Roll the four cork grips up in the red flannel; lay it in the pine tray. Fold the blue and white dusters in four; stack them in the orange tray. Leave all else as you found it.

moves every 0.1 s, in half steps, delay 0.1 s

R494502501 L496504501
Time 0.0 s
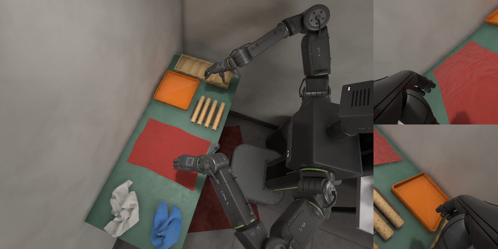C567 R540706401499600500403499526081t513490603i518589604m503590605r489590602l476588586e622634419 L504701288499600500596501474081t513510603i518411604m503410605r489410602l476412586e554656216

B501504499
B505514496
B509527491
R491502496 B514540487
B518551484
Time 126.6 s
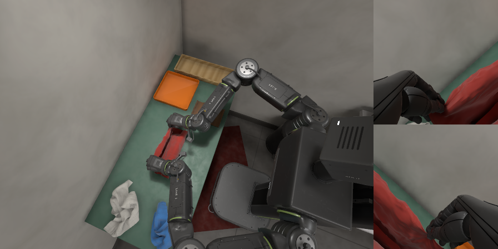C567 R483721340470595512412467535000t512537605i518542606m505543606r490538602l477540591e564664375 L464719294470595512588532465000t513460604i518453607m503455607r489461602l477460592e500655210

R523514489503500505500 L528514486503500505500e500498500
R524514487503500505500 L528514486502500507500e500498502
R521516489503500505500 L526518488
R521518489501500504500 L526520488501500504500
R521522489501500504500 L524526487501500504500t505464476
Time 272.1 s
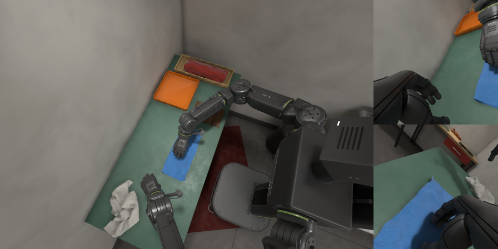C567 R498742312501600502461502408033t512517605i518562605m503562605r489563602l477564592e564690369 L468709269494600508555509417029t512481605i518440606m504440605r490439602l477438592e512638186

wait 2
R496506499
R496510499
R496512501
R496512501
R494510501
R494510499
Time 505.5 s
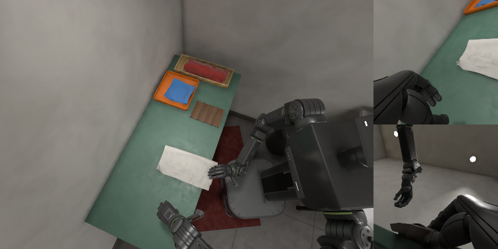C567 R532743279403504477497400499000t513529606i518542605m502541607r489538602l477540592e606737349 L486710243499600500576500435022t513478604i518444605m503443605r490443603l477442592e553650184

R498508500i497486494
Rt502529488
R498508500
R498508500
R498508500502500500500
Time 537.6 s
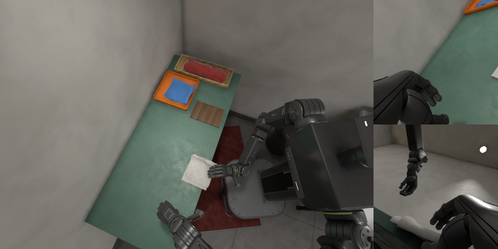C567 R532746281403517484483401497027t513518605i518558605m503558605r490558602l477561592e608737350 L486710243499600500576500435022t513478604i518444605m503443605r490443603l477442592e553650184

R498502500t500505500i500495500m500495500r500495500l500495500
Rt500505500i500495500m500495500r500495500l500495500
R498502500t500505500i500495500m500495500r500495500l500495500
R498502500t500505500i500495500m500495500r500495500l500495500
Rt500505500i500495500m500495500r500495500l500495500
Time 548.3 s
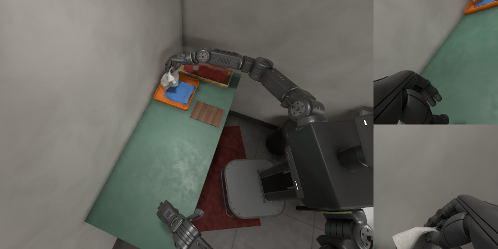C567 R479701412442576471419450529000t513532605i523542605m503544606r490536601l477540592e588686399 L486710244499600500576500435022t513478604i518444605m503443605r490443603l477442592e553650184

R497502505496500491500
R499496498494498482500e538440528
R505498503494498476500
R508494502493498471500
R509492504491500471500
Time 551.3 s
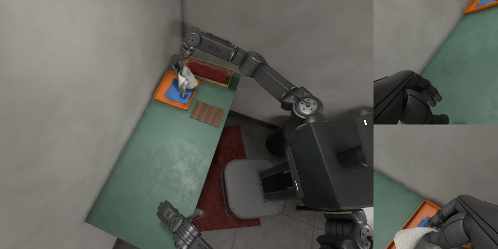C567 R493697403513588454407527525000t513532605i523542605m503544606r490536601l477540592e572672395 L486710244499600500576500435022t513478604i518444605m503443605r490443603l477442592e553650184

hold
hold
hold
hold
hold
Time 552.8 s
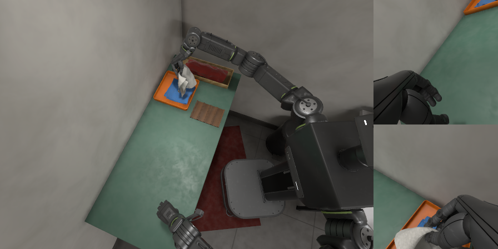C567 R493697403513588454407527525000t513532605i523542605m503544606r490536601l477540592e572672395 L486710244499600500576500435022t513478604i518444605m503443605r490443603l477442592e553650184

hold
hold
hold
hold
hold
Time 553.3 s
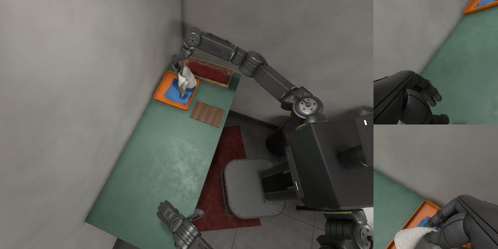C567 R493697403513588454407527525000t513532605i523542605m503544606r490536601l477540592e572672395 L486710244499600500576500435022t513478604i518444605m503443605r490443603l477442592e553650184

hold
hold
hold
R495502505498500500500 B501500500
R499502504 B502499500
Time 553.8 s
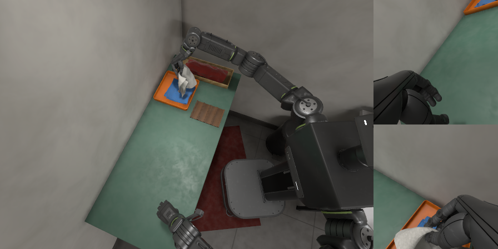C567 R493697403513588454407527525000t513532605i523542605m503544606r490536601l477540592e572672395 L486710244499600500576500435022t513478604i518444605m503443605r490443603l477442592e553650184

R504502501 B504497501
R508502500 B507495501
R515502499499500498500 B509494501
R519504497e577494538 B511493501
R522502493e581490539 B512493502
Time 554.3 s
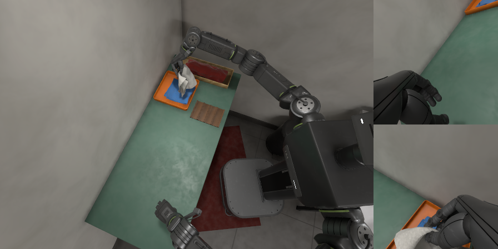C567 R493697403513588453407527525000t513532605i523542605m503544606r490536601l477540592e572673398 L483710245499600500576500435022t513478604i518444605m503443605r490443603l477442592e551650186

R529500491e587488540 B513492502
R540470582523532508500e616454549 B513491502
R553432670550560516500e641422553 B514491502
R569392731572580524500e657388549 B514491502
R593430725582574510500e652372535 B514492501
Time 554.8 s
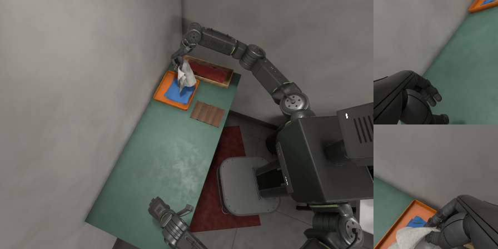C567 R493694415506592461410522539000t513532605i523542605m503544606r490536601l477540592e575672407 L477710247500600500577500436022t513478604i518444605m503443605r490443603l477442592e545650189

R591366700587568522500e646354517 B515492500
R574288660592554537500e627338496 B515494501
R546198614598536555500e601326475 L505500495 B514495502
R540242580598520537500e570334458 L511498497502500500500 B510496503
R558344582596514503500e540352448 L518494500 B506496501
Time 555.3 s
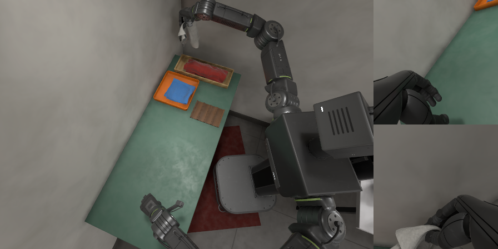C567 R498662460480595522438470573000t513532605i523542605m503544606r490536601l477540592e592646413 L468711250500600500577500436022t513478604i518444605m503443605r490443603l477442592e541648189

R572442592589512473500e509368440 L519494505
R542452570585500465500e480372429
R485414509580478468500e457372415
R427382439574458469500e434376401
R384392387563446462500e414388390
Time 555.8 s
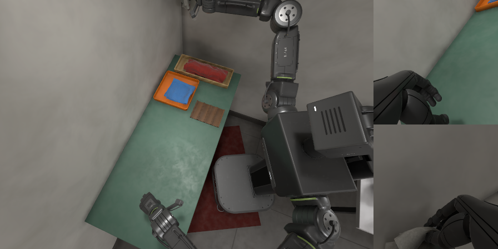C567 R503637477486565575436437543000t513532605i523542605m503544606r490536601l477540592e593619402 L468710251500600500577500436022t513478604i518444605m503443605r490443603l477442592e540646189

R366504385537440451500e397432417
R374626401498444448500e389478450
R402728422462456447500e386514478
R439770429436470449500e389532489
R475780426426484451500
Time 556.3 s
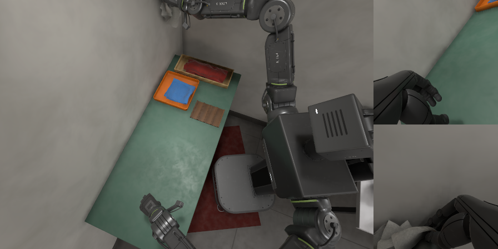C567 R479641456473556579410455501000t513532605i523542605m503544606r490536601l477540592e574606387 L468710250500600500577500436022t513478604i518444605m503443605r490443603l477442592e541646189

R509774420422494448500
R525712416421502460500e424540490
R530634413420508472500e457522491
R528568410421512485500
R500474518517498504500m501491496
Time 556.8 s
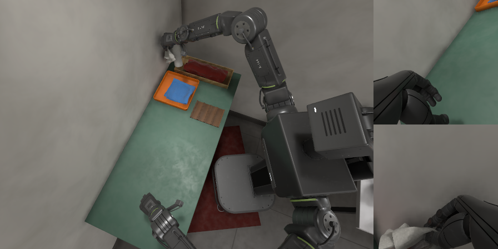C567 R478691439493593536401489511000t512532605i523542605m503544606r490536601l477540592e557615387 L468710251500600500577500436022t513478604i518444605m503443605r490443603l477442592e541646189

hold
hold
hold
R500496502
hold
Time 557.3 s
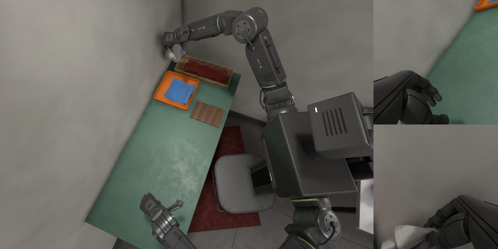C567 R477688441492590543401487509000t512532605i523542605m504544606r490536601l477540592e558614387 L468710251500600500577500436022t513478604i518444605m503443605r490443603l477442592e541646189

hold
hold
hold
hold
hold
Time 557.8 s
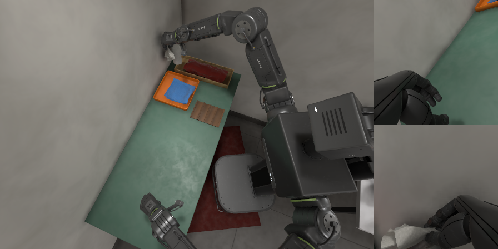C567 R477688441491590543401486509000t512532605i523542605m504544606r490536601l477540592e558614387 L469710251500600500577500436022t513478604i518444605m503443605r490443603l477442592e541646189

hold
hold
hold
hold
hold
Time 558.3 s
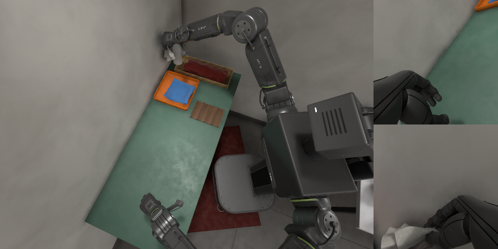C567 R477688441491590543401486509000t512532605i523542605m504544606r490536601l477540592e558614387 L468710251500600500577500436022t513478604i518444605m503443605r490443603l477442592e541646189

hold
hold
hold
hold
hold
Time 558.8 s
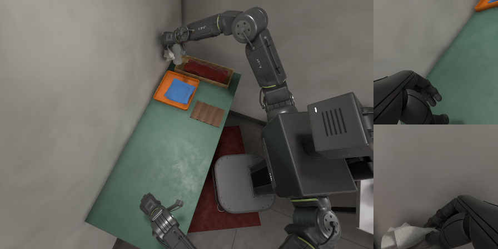C567 R477688441491590543401486509000t512532605i523542605m504544606r490536601l477540592e558614387 L468710251500600500577500436022t513478604i518444605m503443605r490443603l477442592e541646189

hold
hold
hold
hold
hold
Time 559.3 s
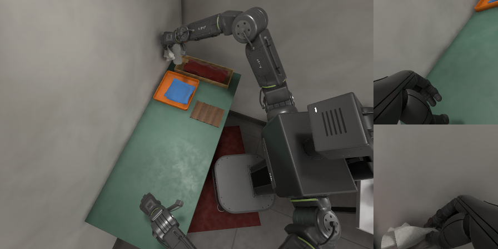C567 R477688441491590543401486509000t512532605i523542605m504544606r490536601l477540592e558614387 L468710251500600500577500436022t513478604i518444605m503443605r490443603l477442592e541646189

hold
hold
hold
hold
hold
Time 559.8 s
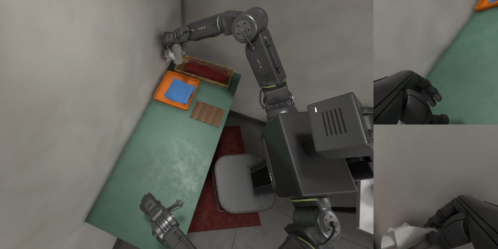C567 R477688441491590543401486509000t512532605i523542605m504544606r490536601l477540592e558614387 L468710251500600500577500436022t513478604i518444605m503443605r490443603l477442592e541646189

hold
hold
hold
hold
R509500490498500500500
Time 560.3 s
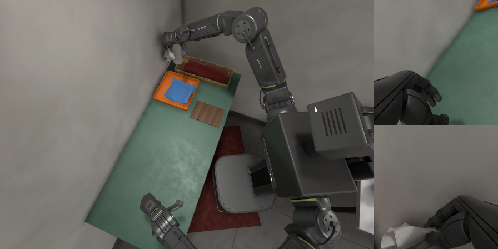C567 R477688441491590543401486509000t512532605i523542605m504544606r490536601l477540592e558614387 L468710251500600500577500436022t513478604i518444605m503443605r490443603l477442592e541646189

R517500482492500498500
R530498470487502495500
R538498462480504491500
R542498457476504490500
R539500452472504489500
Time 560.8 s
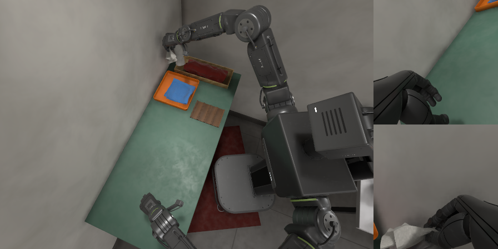C567 R481688438494592538401489510000t512532605i523542605m504544606r490536601l477540592e559612385 L468710251500600500577500436022t513478604i518444605m503443605r490443603l477442592e541646189

R536502453469506490500e516478485
R532504452466506489500
R532504454465506491500
R532504452463506491500e518490500
R530504452463506491500e523492506
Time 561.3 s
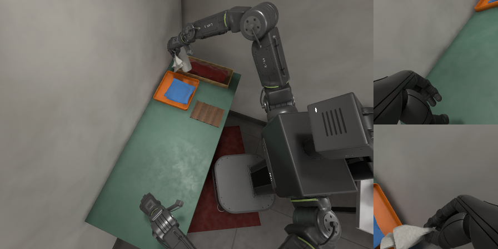C567 R488689428501599517401499515000t512532605i523542605m504544606r490536601l477540592e563608383 L468710251500600500577500436022t513478604i518444605m503443605r490443603l477442592e541646189

R530504452463506491500e526496511
R530506454463506491500e526498513
R530506454463506491500e524500512
R530508452465508491500
R528512451465508491500
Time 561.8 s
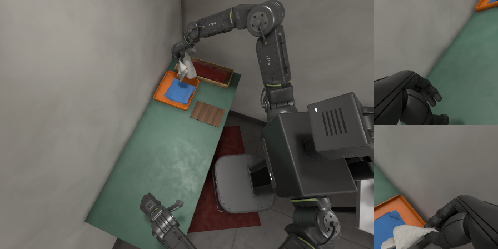C567 R494690417508599491402509519000t512532605i523542605m504544606r490536601l477540592e568607386 L469710251500600500577500436022t513478604i518444605m503443605r490443603l477442592e541646189

R527516451467510492500
R527520451467512494500
R525522450467514494500
R525524450467514494500
R521520458473512493500
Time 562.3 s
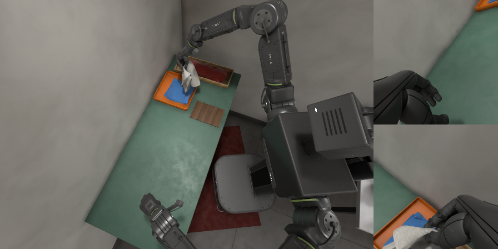C567 R499693407511594467405520522000t512532605i523542605m504544606r490536601l477540592e571608388 L468710251500600500577500436022t513478604i518444605m503443605r490443603l477442592e541646189

R518516467479508495500
R511510480486506497500
R507506489
hold
hold
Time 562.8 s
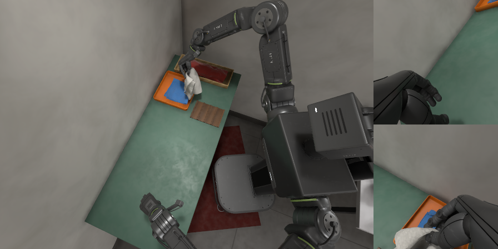C567 R502695400512587453407526525000t512532605i523542605m504544606r490536601l477540592e572609390 L468710251500600500577500436022t513478604i518444605m503443605r490443603l477442592e541646189

hold
hold
hold
hold
hold
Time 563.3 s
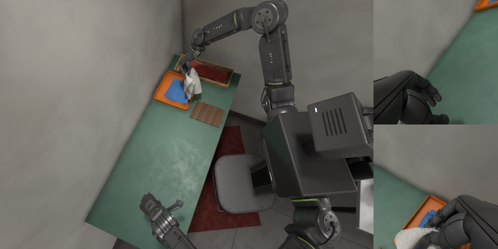C567 R502695400512587452407526525000t512532605i523542605m504544606r490536601l477540592e572609390 L468710251500600500577500436022t513478604i518444605m503443605r490443603l477442592e541646189

R505498497
R507498498
hold
hold
hold
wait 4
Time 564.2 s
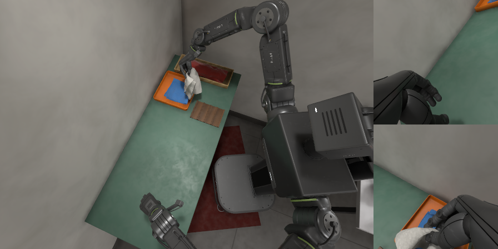C567 R503695400512587452407526525000t512532605i523542605m504544606r490536601l477540592e573609390 L469710251500600500577500436022t513478604i518444605m503443605r490443603l477442592e541646189

hold
R502506499e499502496 L502508499e500504500
R502522499e499516496 L502522499e500518500
R502538499e499532496 L502540499e500534500
R502548499e499544496 L502550499e500544500
R502546499e499542494 L502546499e502544500
R502530499e500528492 L502532499
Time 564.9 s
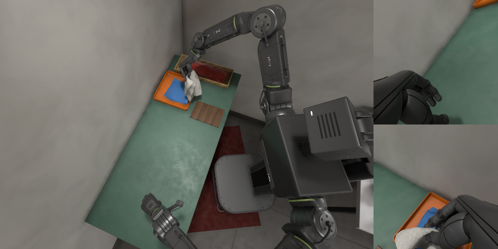C567 R503701400512587452407527525000t512532605i523542605m504544606r490536601l477540592e573613390 L468716251500600500577500436022t513478604i518444605m503443605r490443603l477442592e541651189

hold
hold
hold
L502502499
hold
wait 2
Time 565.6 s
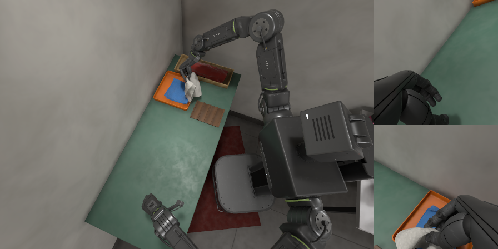C567 R503704400512587452407526525000t512532605i523542605m504544606r490536601l477540592e573617389 L468719251500600500577500436022t513478604i518444605m503443605r490443603l477442592e541655189

R500508498
R499514498
R497524497
R495530497
R493536494502502500500
R491536494
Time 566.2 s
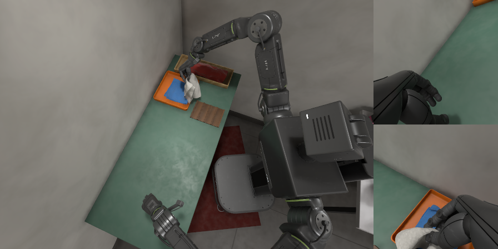C567 R502707400512587452407527525000t512532605i523542605m504544606r490536601l477540592e572619391 L469719251500600500577500436022t513478604i518444605m503443605r490443603l477442592e541655189

R491538494
R493536496
R490536500
R485534502500502500500
R478534507500502498500
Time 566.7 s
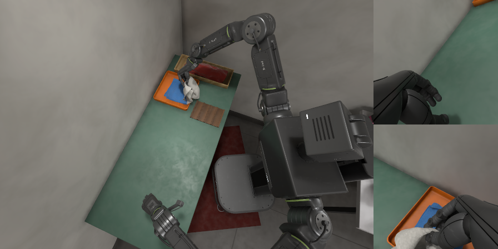C567 R500714399512587453407526526000t512532605i523542605m504544606r490536601l477540592e568623393 L469719251500600500577500436022t513478604i518444605m503443605r490443603l477442592e541655189

R473534510499502496500
R472532512499500496500
R472530512499500496500
R476526513499500496500
R479524511499500496500
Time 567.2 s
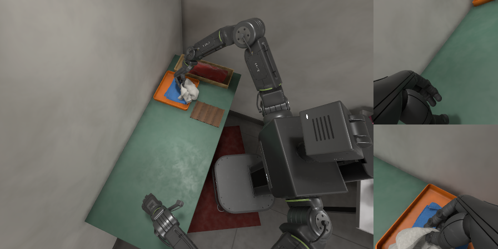C567 R495721401514587452408529526000t512532605i523542605m504544606r490536601l477540592e561629394 L468719251500600500577500436022t513478604i518444605m503443605r490443603l477442592e541655189

R484520508499500496500
R488516505
R493510502
R498504501
hold
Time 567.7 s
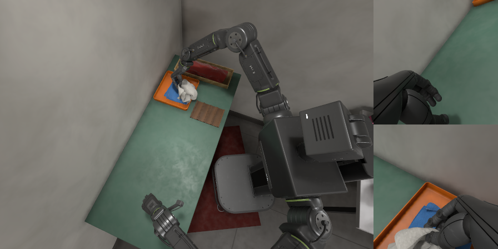C567 R491725403517586452409532526000t512532605i523542605m504544606r490536601l477540592e556634394 L468719251500600500577500436022t513478604i518444605m503443605r490443603l477442592e541655189

hold
hold
R496500501500500498500
R489500503499500498500
R477500509499500496500
R468502513498502493500
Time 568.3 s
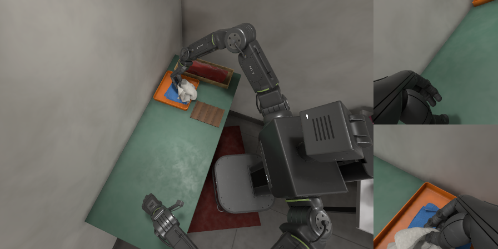C567 R490725404517586452409533526000t512532605i523542605m504544606r490536601l477540592e555634394 L469719251500600500577500436022t513478604i518444605m503443605r490443603l477442592e541655189

R465504516
R463508516498500493500
R466512514499500496500
R468516513499500496500
R473516510499500496500
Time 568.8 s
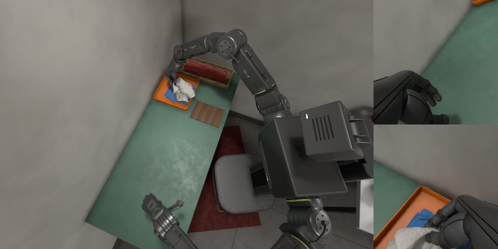C567 R483726407521584450411537525000t512532605i523542605m504544606r490536601l477540592e548640392 L469719251500600500577500436022t513478604i518444605m503443605r490443603l477442592e541655189

R477514509
hold
hold
hold
hold
